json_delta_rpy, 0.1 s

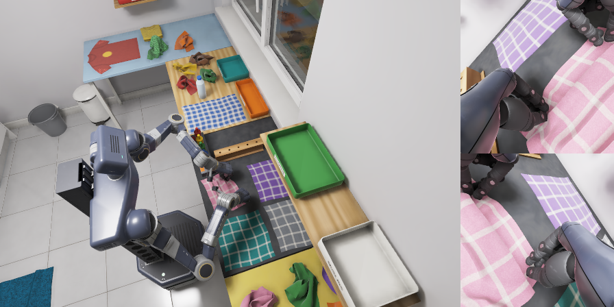R 515 -75 16, 0 0 -100, 85 53 0, 0, tips 15 33 126, 24 47 125, 6 50 125, -9 40 66, -21 39 60. L 485 79 17, 0 0 -100, -99 17 0, 0, tips 15 -36 126, 24 -47 125, 6 -49 126, -10 -40 66, -22 -39 60. Base. Camera 361 -652 1338, 12 56 -82, 95 -29 -6

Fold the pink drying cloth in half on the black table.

{"right": {"position": {"x": 2.7, "y": -0.5, "z": -0.5}, "thumb": {"thumb_x": 0.9, "thumb_y": 11.6, "thumb_z": -2.8}, "index": {"index_x": -0.9, "index_y": -2.3, "index_z": -1.1}, "middle": {"middle_x": 0.0, "middle_y": -0.5, "middle_z": -2.0}, "ring": {"ring_x": 0.0, "ring_y": 0.0, "ring_z": -1.1}}, "left": {"position": {"x": 3.1, "y": -0.1, "z": 0.1}, "thumb": {"thumb_x": 1.9, "thumb_y": -13.3, "thumb_z": -6.8}, "index": {"index_x": -1.9, "index_y": 5.9, "index_z": -3.0}, "middle": {"middle_x": -1.0, "middle_y": 6.5, "middle_z": -3.9}, "ring": {"ring_x": 0.0, "ring_y": 0.0, "ring_z": -2.0}, "little": {"little_x": 1.0, "little_y": 0.0, "little_z": -2.0}}}
